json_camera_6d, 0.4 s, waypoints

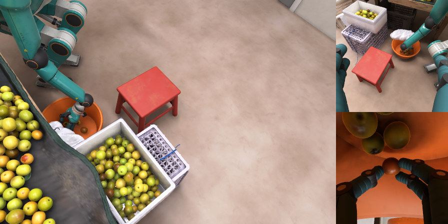R -582 84 1240, -70 61 37, 54 79 -28, 18, tips 0 -21 146, 12 18 147, -12 12 147. L -80 -601 911, -40 92 2, -91 -40 14, 126, tips 0 75 145, 12 -74 147, -12 -74 147. Camera 1241, 14 -49 -86
{"right": {"position": [-0.582, 0.084, 1.240], "rotation": [0.464, -0.008, 0.886, 0.544, 0.791, -0.278], "gripper": 0.018, "thumb": [0.000, -0.021, 0.146], "index": [0.012, 0.018, 0.147], "middle": [-0.012, 0.012, 0.147]}, "left": {"position": [-0.080, -0.601, 0.911], "rotation": [-0.133, -0.041, -0.990, -0.908, -0.396, 0.138], "gripper": 0.126, "thumb": [0.000, 0.075, 0.145], "index": [0.012, -0.074, 0.147], "middle": [-0.012, -0.074, 0.147]}}

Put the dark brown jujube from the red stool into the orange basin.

{"right": {"position": [-0.561, 0.100, 1.243], "rotation": [0.437, -0.070, 0.897, 0.610, 0.756, -0.238], "gripper": 0.004, "thumb": [0.000, -0.013, 0.143], "index": [0.012, 0.010, 0.144], "middle": [-0.012, 0.008, 0.145]}, "left": {"position": [-0.080, -0.601, 0.911], "rotation": [-0.133, -0.041, -0.990, -0.908, -0.396, 0.138], "gripper": 0.126, "thumb": [0.000, 0.075, 0.145], "index": [0.012, -0.074, 0.147], "middle": [-0.012, -0.074, 0.147]}}
